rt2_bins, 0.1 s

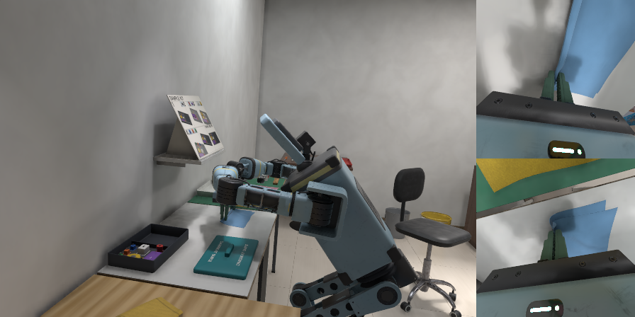R 530 -228 781, -1 1 -100, -100 -3 1, 2. L 525 -48 783, 1 2 -100, -100 -4 -1, 7. Base. Camera 76 1581 1352, 23 -96 -16, -97 -25 6

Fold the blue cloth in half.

0 130 128 127 128 128 128 200 131 128 127 128 128 128 199 128 128 128
